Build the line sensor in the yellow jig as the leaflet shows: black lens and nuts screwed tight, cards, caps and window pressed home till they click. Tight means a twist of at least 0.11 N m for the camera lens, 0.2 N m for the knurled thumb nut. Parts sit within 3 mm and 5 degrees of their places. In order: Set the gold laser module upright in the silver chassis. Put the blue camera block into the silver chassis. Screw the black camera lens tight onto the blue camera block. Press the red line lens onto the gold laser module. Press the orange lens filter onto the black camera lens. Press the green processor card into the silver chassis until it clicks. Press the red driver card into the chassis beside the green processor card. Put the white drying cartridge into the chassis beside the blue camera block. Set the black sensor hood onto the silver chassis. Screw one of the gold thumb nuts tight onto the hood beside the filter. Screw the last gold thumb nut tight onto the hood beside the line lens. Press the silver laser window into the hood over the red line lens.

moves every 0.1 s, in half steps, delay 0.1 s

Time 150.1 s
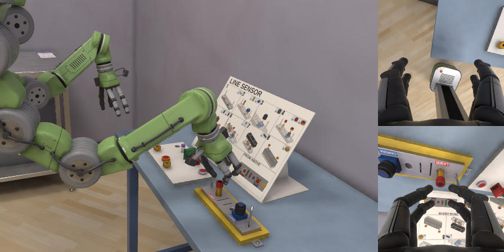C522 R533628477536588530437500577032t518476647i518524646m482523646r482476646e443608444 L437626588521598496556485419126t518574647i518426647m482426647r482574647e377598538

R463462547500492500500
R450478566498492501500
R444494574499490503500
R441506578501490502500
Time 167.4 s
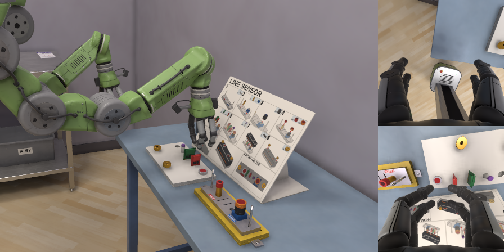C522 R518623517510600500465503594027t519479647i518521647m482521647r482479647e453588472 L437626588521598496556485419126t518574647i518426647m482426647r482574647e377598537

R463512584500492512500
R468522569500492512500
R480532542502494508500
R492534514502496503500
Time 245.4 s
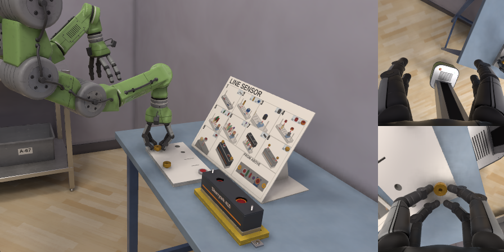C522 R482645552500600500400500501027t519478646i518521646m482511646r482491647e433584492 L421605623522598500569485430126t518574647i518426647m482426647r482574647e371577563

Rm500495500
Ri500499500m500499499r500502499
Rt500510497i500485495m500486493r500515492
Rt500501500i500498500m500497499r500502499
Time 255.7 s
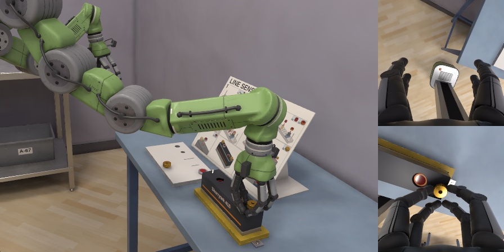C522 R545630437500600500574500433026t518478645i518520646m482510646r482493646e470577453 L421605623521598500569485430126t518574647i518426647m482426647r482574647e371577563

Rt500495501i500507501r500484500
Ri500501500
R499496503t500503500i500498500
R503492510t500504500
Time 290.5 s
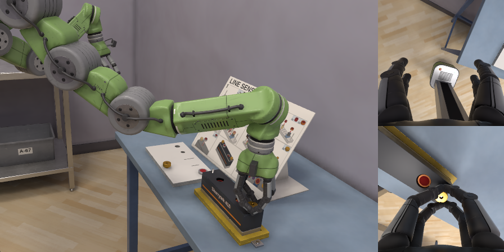C522 R547629440500600500587500450000t520501644i518509648m482507648r482499643e472578455 L421605622521598500569485430126t518574647i518426647m482426647r482574647e371577563

Rt499516490i500467479m500466477r500523485
Rt499512493i500473484m500471483r500518490
R497498499500500500500t499514492i500470481m500468480r500521488
Rt499512493i500473484m500471483r500518490
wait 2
Rt499510495i500476486m500474485r500515492
Rt499499499i500488493m500488492r500503498
Rt499487502i500503498m500504497r500489502
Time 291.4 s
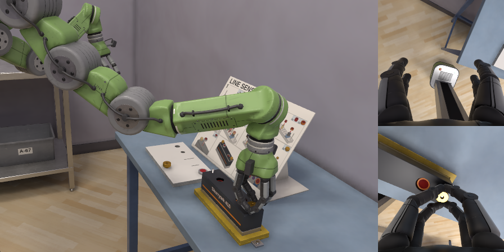C522 R547629440500600500581500441000t520500644i518509647m482507648r482499643e472578455 L421605623521598500569485430126t518574647i518426647m482426647r482574647e371577563

Rt499482503i500510500m500511499r500484503
Rt499482503i500513501m500514501r500483504
Rt499492501i500511501r500490502
Rt500499500i500503500m500503500r500497500
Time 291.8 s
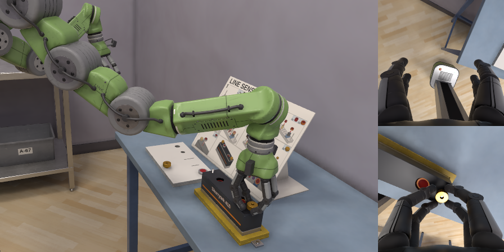C522 R547630440500600500581500441019t519482647i518517646m482516646r482484646e472578455 L421605623521598500569485430126t518574647i518426647m482426647r482574647e371577563

hold
R500496500500486500500i500498500m500499500
R500492500500462500500
R500494500500446500500
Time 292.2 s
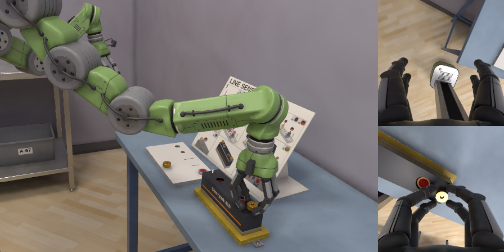C522 R547629440500600500585500448020t519482647i518518646m482518646r482482646e472578455 L421605623521598500569485430126t518574647i518426647m482426647r482574647e371577563

R498500501500442500500
R498502501500454500500
R497500499500478500500
R497498499
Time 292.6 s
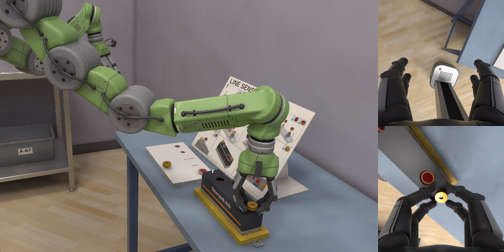C522 R547629440500600500598500482020t519482647i518518647m482517646r482482646e472577455 L421605623521598500569485430126t518574647i518426647m482426647r482574647e371577563

hold
R497498502500500500500
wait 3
Rt500505500i500495500m500496500r500504500
hold
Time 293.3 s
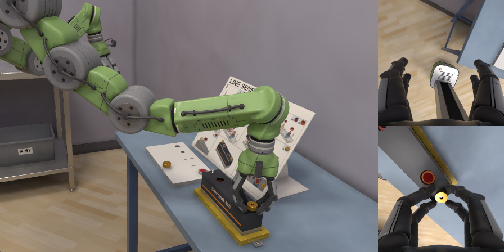C522 R547629440500600500598500482019t519483647i518517647m482517646r482483646e472577455 L421605623521598500569485430126t518574647i518426647m482426647r482574647e371577563

Rt500505500i500495500m500496500
Rt500505500i500495500m500496500r500504500
Rt500505500i500495500m500496500r500504500
Rt500505500i500495500m500496500r500504500
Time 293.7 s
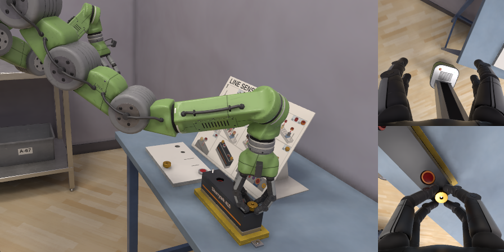C522 R547629440500600500598500482006t519490647i518511647m482512646r482487646e472577455 L421605623521598500569485430126t518574647i518426647m482426647r482574647e371577563

Rt500505500i500495500m500495500r500504500
Rt500504500i500495500m500495500r500504501
R497498499499514498500m500501500r500501501
R497498499499538498500t500509495i500486493m500487494r500512494
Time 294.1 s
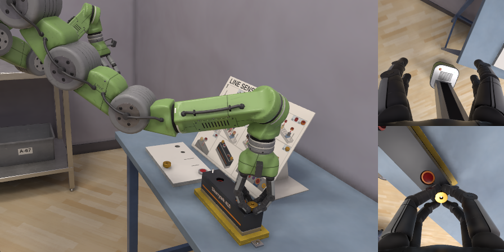C522 R548629440500600500598500481000t519494647i518508648m482509647r482491647e472577455 L421605623521598500569485430126t518574647i518426647m482426647r482574647e371577563

R497498499500556500500t500518489i500474484m500475485r500524485
R497498499500562500500t500518489i500474483m500474485r500524485
R497496499500548500500t500518489i500473483m500476486r500523486
R498496501500524500500t500519489i500473483m500476486r500523486
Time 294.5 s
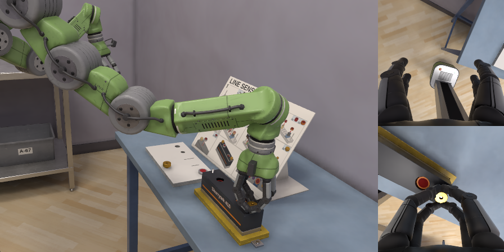C522 R548630440500600500583500445000t519495646i518505646m482503643r482497643e472577455 L421605623521598500569485430126t518574647i518426647m482426647r482574647e371577563

Rt499519489i500473482m500476485r500523486
Rt499515492i500477487m500481489r500518490
Rt499517490i500474484m500477486r500521487
Rt499519489i500472482m500476485r500523486
R496496500m500475484r500524485
Rt499520488i500471480m500474483
Rt499518490i500473483m500477486r500521487
Rt499517490i500474484m500478487r500521488
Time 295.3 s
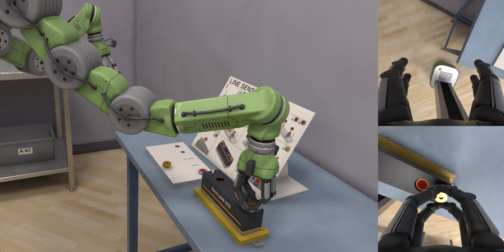C522 R548630440500600500580500440000t519498645i518504646m482503644r482497644e472577455 L421605623521598500569485430126t518574647i518426647m482426647r482574647e371577563

Rt499515492i500477487m500481489r500517490
Ri500477486m500480489r500518490
R496494500
hold
Rt499515491i500476485m500479487
Rt499515492i500476486m500479488
Ri500477486m500480488
Rt499506496i500487492m500490494r500508495
Rt499488500i500507498m500508499r500490500
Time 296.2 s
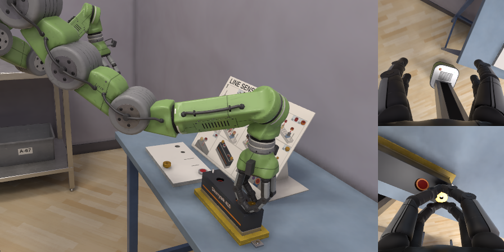C522 R547629440500600500580500440000t519498645i518504646m482504645r482498644e472577455 L421605623521598500569485430126t518574647i518426647m482426647r482574647e371577563

Rt499478501i500521501m500522502r500477503
Rt500479502i500525502m500525503r500474503
Rt500484501i500520501m500519502
Rt500494500i500508500m500508500r500493500
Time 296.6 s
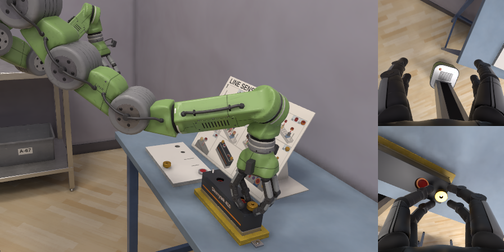C522 R547629440500600500580500440031t518477646i518523647m482523646r482476646e472577455 L421605623521598500569485430126t518574647i518426647m482426647r482574647e371577563

R498500501i500501500m500502500r500499500
R498498501500494500500m500499500
R498494501500460500500
R498492501500422500500
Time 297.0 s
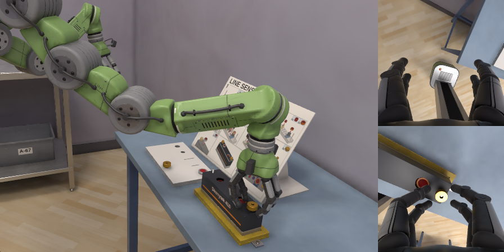C522 R547629440500600500583500444039t518473646i518527646m482527646r482473646e472577455 L421605623521598500569485430126t518574647i518426647m482426647r482574647e371577563

R497492502500404500500
R497494502502402499500
R497498499500400500500
R499498498500400500500
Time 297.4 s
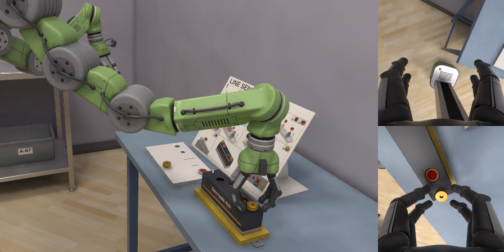C522 R547628440500600500599500511038t518473646i518527646m482527646r482473646e472577455 L421605623521598500569485430126t518574647i518426647m482426647r482574647e371577563

R506498499500400500500
R513498495500400500500
R517498493500402500500
R515498494500408500500
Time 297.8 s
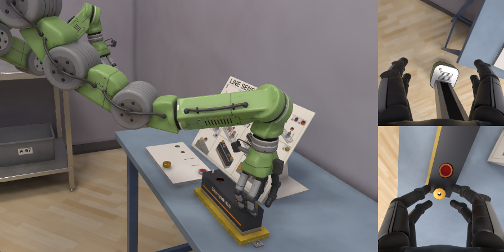C522 R550628439500600500565500576038t518473646i518527646m482527646r482473646e474574454 L421605623521598500569485430126t518574647i518426647m482426647r482574647e371577563

R507500496499442498500
R502502499
R498502501
R497500502500500500500
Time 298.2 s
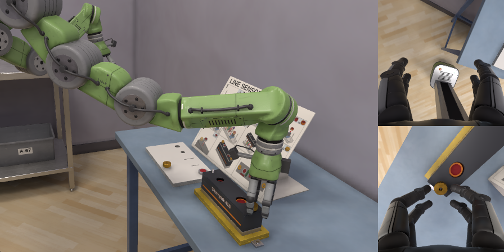C522 R552629439500600500535500594038t518473646i518527646m482527646r482473646e476571454 L421605623521598500569485430126t518574647i518426647m482426647r482574647e371577563

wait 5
R497498499
hold
hold
hold
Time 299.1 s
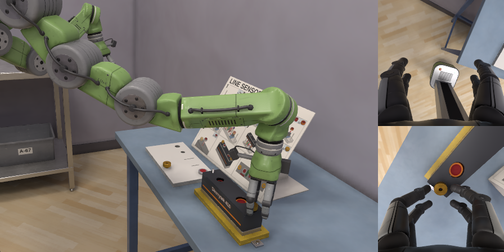C522 R552629439500600500535500594038t518473646i518527646m482527646r482473646e476571453 L421605623521598500569485430126t518574647i518426647m482426647r482574647e371577563

Rt500504500i500495500m500496500r500504500
hold
Rt500504500i500495500m500496500r500504500
Rt500504500i500495500m500496500r500504500
Rt500504500i500495500m500496500r500504500
Rt500504500i500495500m500496500r500504500
